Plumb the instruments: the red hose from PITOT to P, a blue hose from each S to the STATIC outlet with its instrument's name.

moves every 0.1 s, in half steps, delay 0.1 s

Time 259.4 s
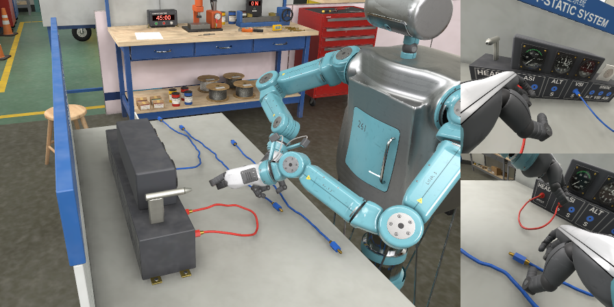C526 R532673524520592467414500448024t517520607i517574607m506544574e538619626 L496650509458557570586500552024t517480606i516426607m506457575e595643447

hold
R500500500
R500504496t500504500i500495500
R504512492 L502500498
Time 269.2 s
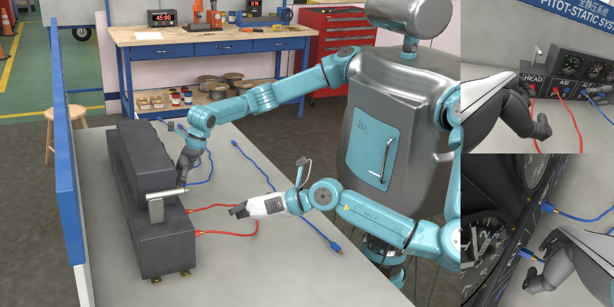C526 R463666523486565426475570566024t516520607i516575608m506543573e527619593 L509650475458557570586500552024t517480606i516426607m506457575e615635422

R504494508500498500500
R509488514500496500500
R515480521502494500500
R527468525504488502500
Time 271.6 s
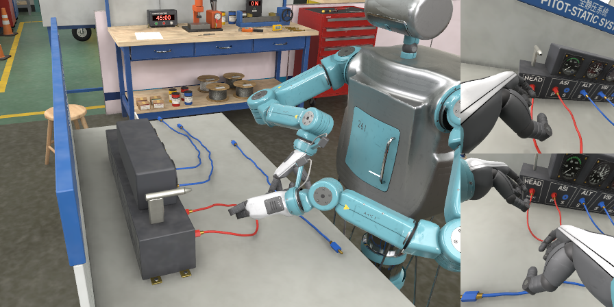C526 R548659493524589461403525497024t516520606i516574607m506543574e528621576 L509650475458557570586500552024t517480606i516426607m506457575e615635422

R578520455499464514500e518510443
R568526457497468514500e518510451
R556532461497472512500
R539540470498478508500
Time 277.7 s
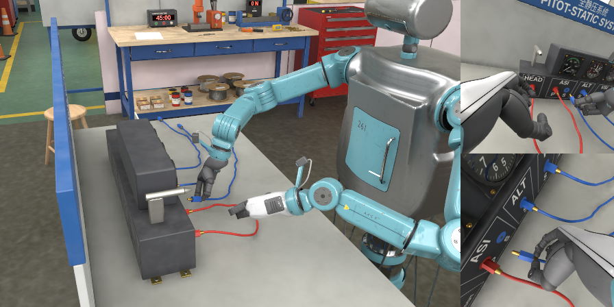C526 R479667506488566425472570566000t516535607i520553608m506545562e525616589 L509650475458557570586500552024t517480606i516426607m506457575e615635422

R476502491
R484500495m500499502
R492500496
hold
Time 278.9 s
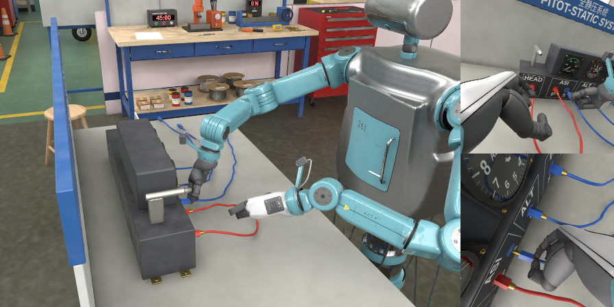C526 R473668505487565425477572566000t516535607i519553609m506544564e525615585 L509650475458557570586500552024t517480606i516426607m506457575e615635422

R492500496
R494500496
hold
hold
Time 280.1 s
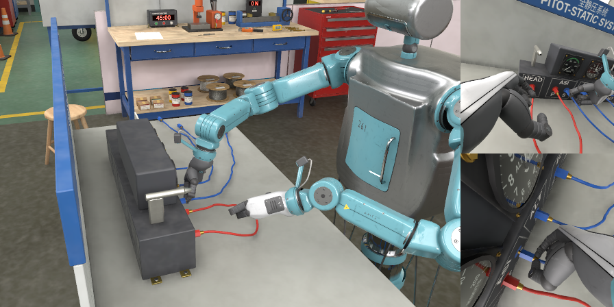C526 R471666503487566426478571567000t516536606i519554608m506545563e525614581 L509650475458557570586500552024t517480606i516426607m506457575e615635422

R472488493
R470488491
R470488491
hold
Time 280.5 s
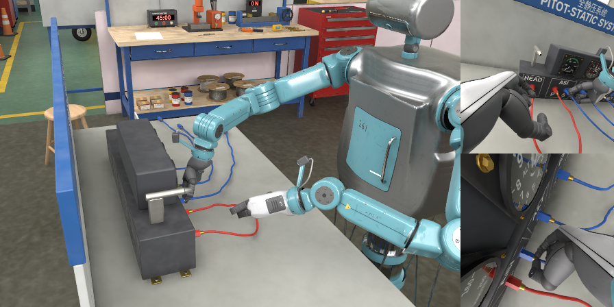C526 R469666503488566426479571567000t516537607i519555608m507545563e525613578 L510650475457557570586500552024t517480606i516426607m506457575e615635422

R476488497
hold
R476490497
R484492497
R490496498e496492504
R496498498
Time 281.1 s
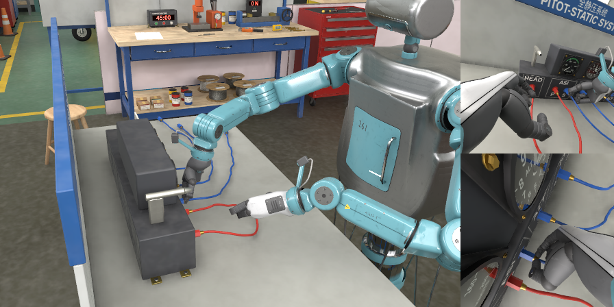C526 R469666503487566426478571567000t516537607i519555608m507545563e525613579 L509650475458557570586500552024t517480606i516426607m506457575e615635422

R498500498
R502500498
R504500500
hold
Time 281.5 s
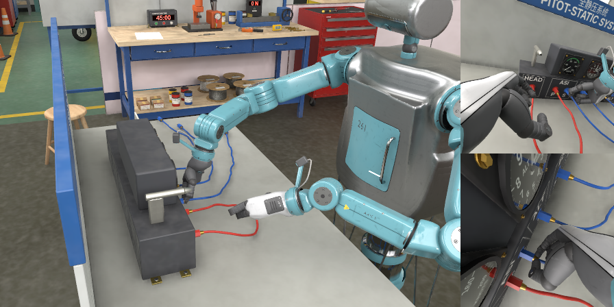C526 R470666503486565425478571566000t516536607i519555608m507545563e524613580 L509650475458557570586500552024t517480606i516426607m506457575e615635422

hold
Rt503514492 L510496498
Rt502508495i501493494m500499502 L518494495
R504498502t501495500i499508498m500500506 L532490491500498500500
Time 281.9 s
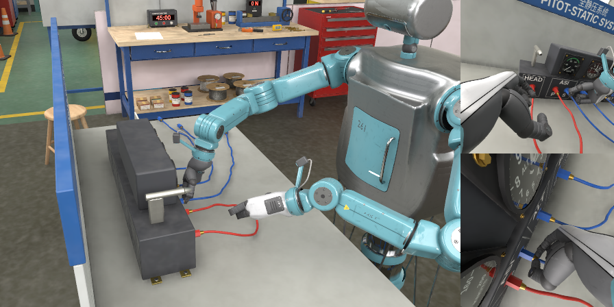C526 R470666503487565425478571566000t517536607i519554608m507545563e524613580 L510649475458557570586500552024t517480606i516426607m506457575e617635421

R506494506t500485500i498518499m500499510 L543484486500496500500e537490478
R511490514500498502500t499483501i497520500 L555478484500494500500e549484474
R515484521500496504500i498515501 L567476481500494500500e559480471
R521472527500494506500t499494499i499506500m500500502 L579474476500494500500
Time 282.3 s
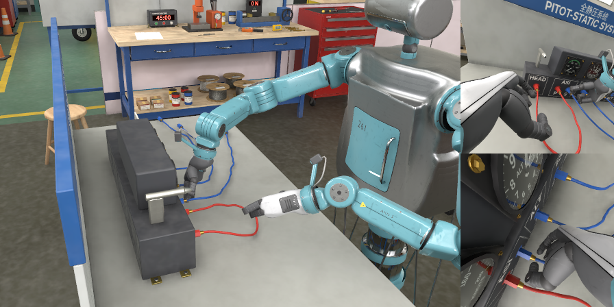C526 R471664504487565425476571566020t517523607i517572607m507544573e524613585 L520646471455557569584500555024t517480606i516426607m506457575e627632416

R530460535500490510500t500498499i500501500 L585470474500494500500
R538448540501484516500i500499500 L581470474500494500500
R544444544501480518500 L573474477500494500500
R546442542499478520500 L561478481500496500500
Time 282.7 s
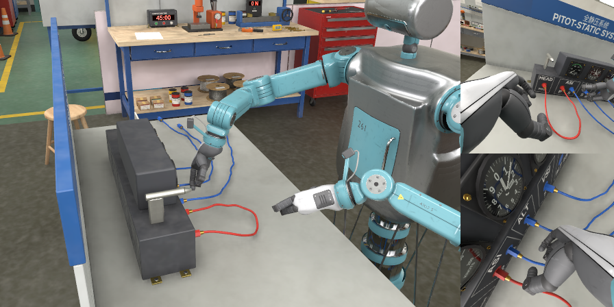C526 R478655512487564424464568564025t516519606i516575607m507544574e524611600 L537640466452557566581500559024t517480606i516426607m506457575e644624410

R544444538499480520500e509478572 L547482486500496500500
R535458528499484516500e508480554 L534488491
R523472519498488510500 L522492493
R510486508 L510496496
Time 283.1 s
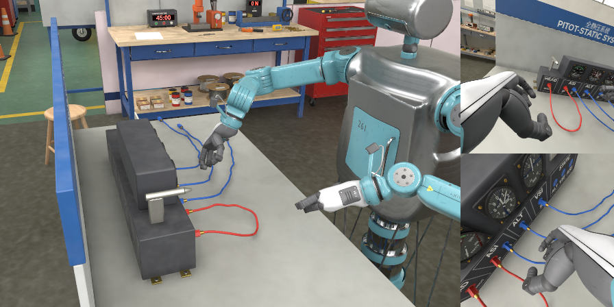C526 R487645519489562422447563558025t516519606i516574607m507544574e526607611 L547636463450557565579500561024t517480606i516426607m506457575e652615407

hold
hold
hold
B500499500
R500500500 B500496500
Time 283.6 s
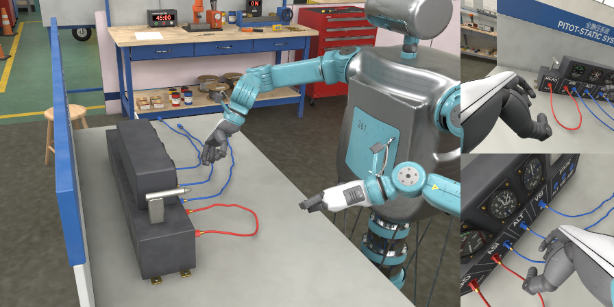C526 R487643520490562422446562556025t516519606i516574607m507544574e526607612 L547636463450557565579500561024t517480606i516426607m506457575e652614407

B500491500
B500485500
B500479500
B500473500
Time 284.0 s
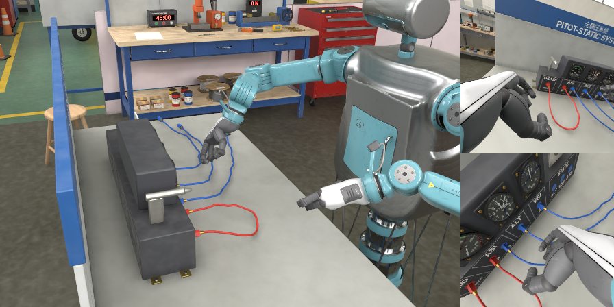C526 R486643524490562422446562557025t516519606i516574607m507544574e524607618 L546636467450557565579500561024t517480606i516426607m506457575e650614412

B500467500
B500462500
B500457500
B499452500
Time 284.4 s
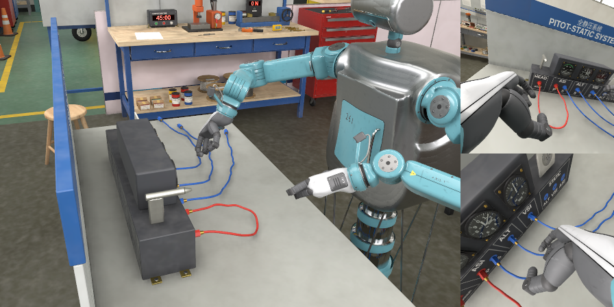C526 R480643539490562422446562557025t516519606i516574607m507544574e518607633 L540636481450557565579500561024t517480606i516426607m506457575e644614428

B499448500
B500444500
B500440500
B500436500
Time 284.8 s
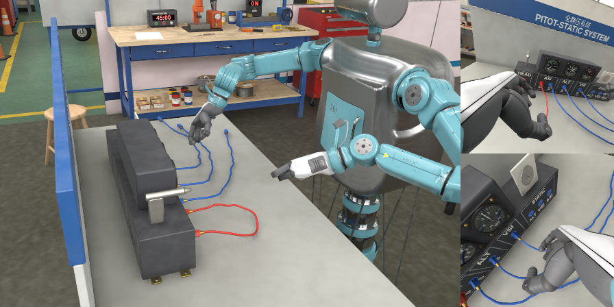C526 R472643561490562422446562557025t516519606i516574607m507544574e509607656 L532636504450557565579500561024t517480606i516426607m506457575e635614451

B500434500
B500432500
B499430500
B499429500
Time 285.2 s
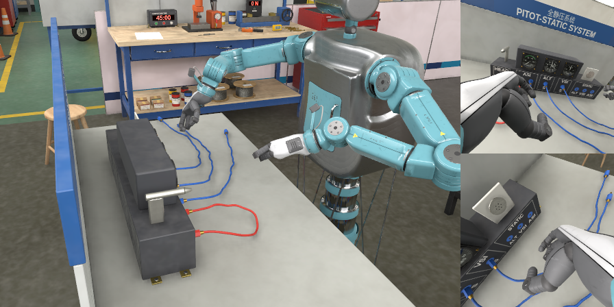C526 R463643586490562422446562556025t516519606i516574607m507544574e501607677 L523636528450557565579500561024t517480606i516426607m506457575e627614472

B500429500
B500429500
B500429501
B500429501
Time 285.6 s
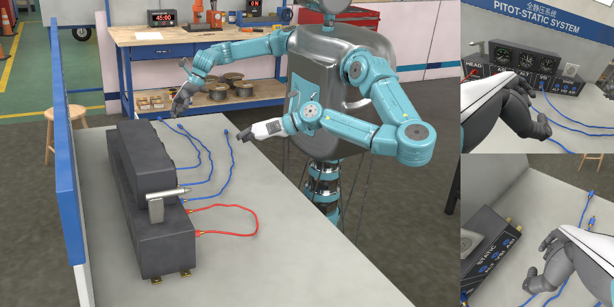C526 R450643619490562422446562556025t516519606i516574607m507544574e487607714 L510636562450557565579500561024t517480606i516426607m506457575e614615509

B499431500
B499433499
B500436500
B500439500
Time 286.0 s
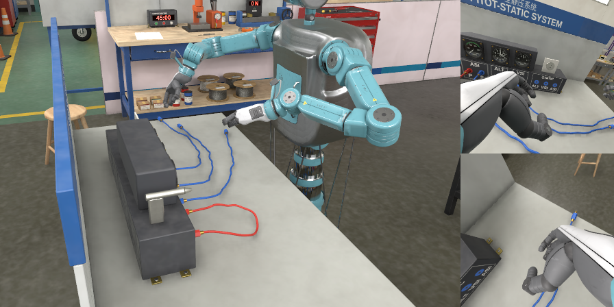C526 R439643648490562422446562556025t516519606i516574607m507544574e477607743 L499636590450557565579500561024t517480606i516426607m506457575e603614538

B500442500
B500446500
B500450500
B499455500
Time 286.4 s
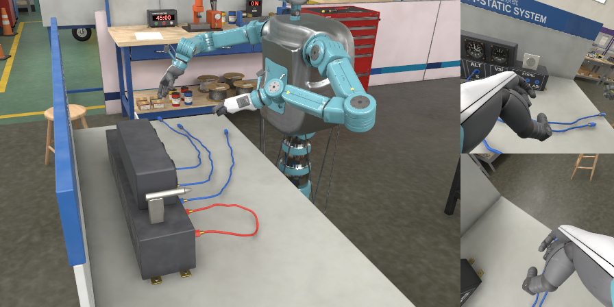C526 R430643671490562422446562556025t516519606i516574607m507544574e468607766 L490636614450557565579500561024t517480606i516426607m506457575e594615560

B499460500
B500465500
B500471500
B500476500
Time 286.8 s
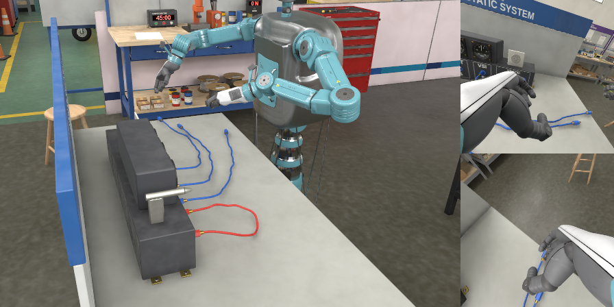C526 R425643686490562422446562556025t516519606i516574607m507544574e464607778 L485636629450557565579500561024t517480606i516426607m506457575e590615573

B500482500
B500489500
B500495500
hold
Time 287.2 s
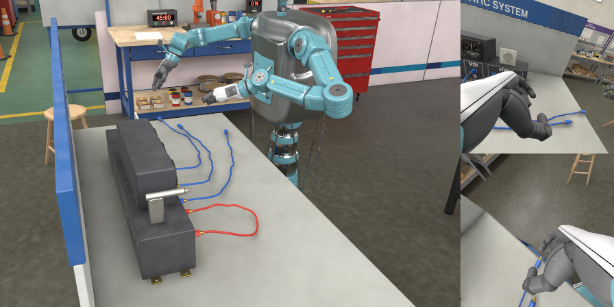C526 R422643694490562422446562556025t516519606i516574607m507544574e460607786 L482636637450557565579500561024t517480606i516426607m506457575e587615581

hold
hold
hold
L492510508496500496500
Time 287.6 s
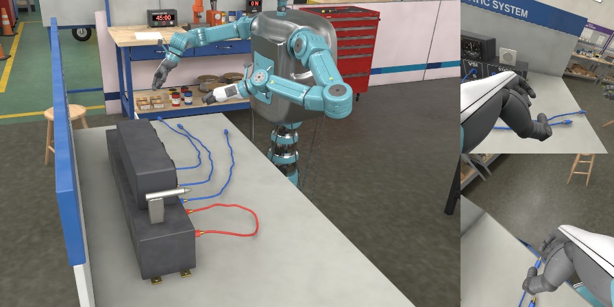C526 R422643694490562422446562556025t516519606i516574607m507544574e461607786 L482636637450557565579500561024t517480606i516426607m506457575e587614581

L481522521492502494500
L466538538485504489500
L452552552479506485500
L441560559475506481500
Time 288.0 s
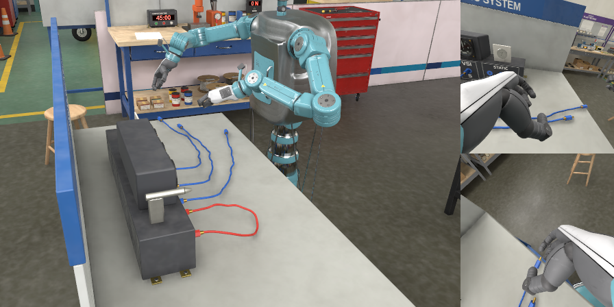C526 R422643694490562422446562556025t516519606i516574607m507544574e460607786 L477642642455565561581500559024t517480606i516426607m506457575e579623584

L434562557473506481500
L428560553471506481500
L426558549471506481500e388524559
L432556543475506483500
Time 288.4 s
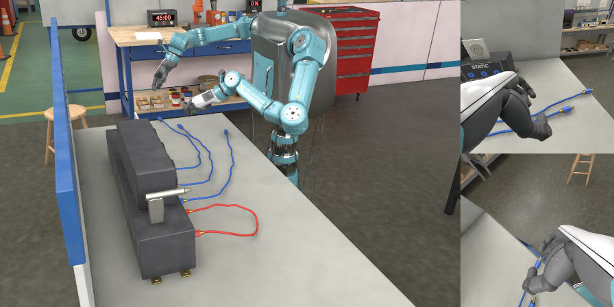C526 R422643694490562422446562557025t516519606i516574607m507544574e460607786 L461658655470583546584500555024t517480606i516426607m506457575e550638599

L444556537479504487500
L463554530483504489500
L479550523486502493500
L489538515492502496500
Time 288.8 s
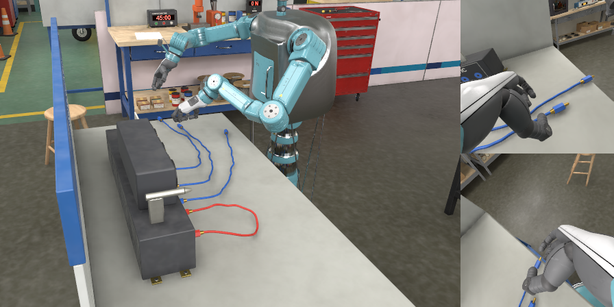C526 R422643694490562422446562556025t516519606i516574607m507544574e460607786 L453668660478591536585500552024t517480606i516426607m506457575e539640607

L494526508496500498500
L496512502498500498500
L498504502
L500500500
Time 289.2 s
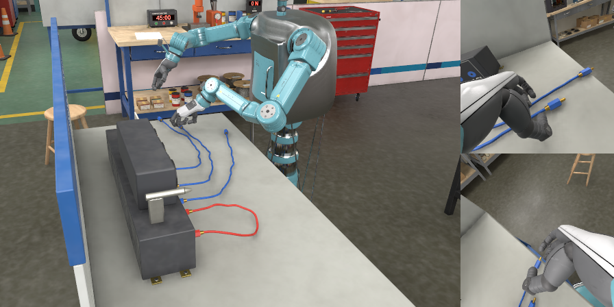C526 R422643694490562422446562556025t516519606i516574607m507544574e460607786 L452673662480592533586500552024t517480606i516426607m506457575e537641611

hold
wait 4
L500500498
hold
hold
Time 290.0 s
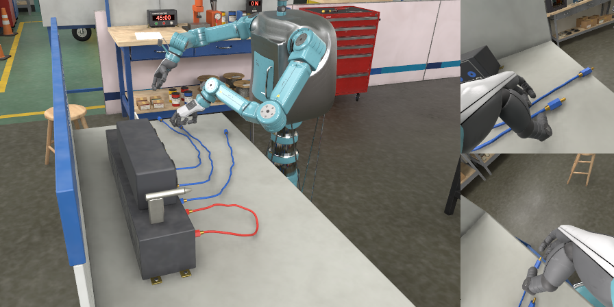C526 R422643694490562422446562556025t516519606i516574607m507544574e460607786 L452673662480592533586500552024t517480606i516426607m506457575e537641610

hold
L498500502498500502500t501496500i501505500
L498500504498500504500t501490500i501511500
L498502506496500506500t501490500i501512500
L496502506496500506500t500491500i500505500
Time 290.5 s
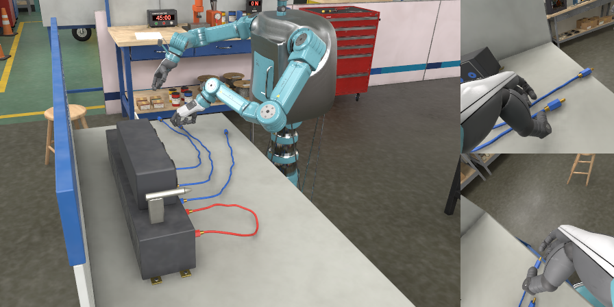C526 R422643694490562422446562556025t516519606i516574607m507544574e460607786 L451673662477592532586503552012t517473607i517435608m506457574e537642611

L496504506496500506500t500497500
L496504504496500506500t499504499i500502499m500500499
L498504506496500506500t500505500i500502500m500499500
L498504506496500506500t500499500
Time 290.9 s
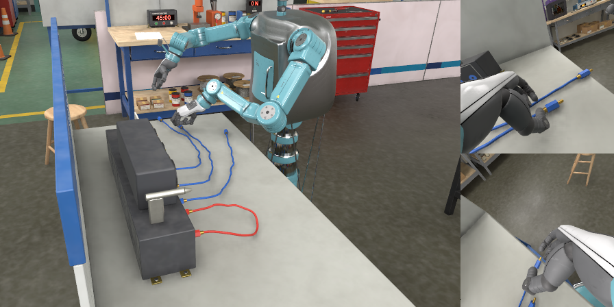C526 R422643694490562422446562556025t516519606i516574607m507544574e460607786 L450674663474592530585508552010t517471606i518437607m506457574e538643612

L496510504t501497500e500500502
L496514504498500502500t500496500i500501500e500500502
L498518502t500499499i500503499e502504504
L500520504t500497498i501506498m500500497e504508504
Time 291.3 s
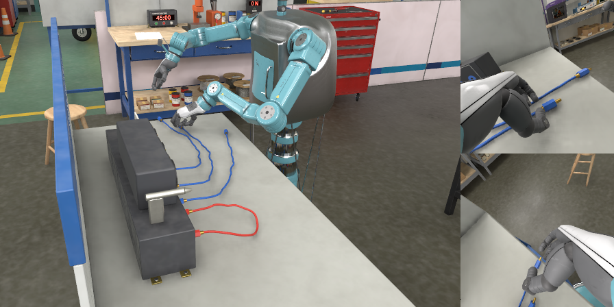C526 R422643694490562422446562556025t516519606i516574607m507544574e461607786 L450676664471592528585511551008t517469606i518438608m506456574e538643613

L498518502t500501500i500501500m500501500e502506504
L498514502t500497499i500502499m500500499e502504504
Lt500500501i499497501m500500502e502502502
Lt500499500
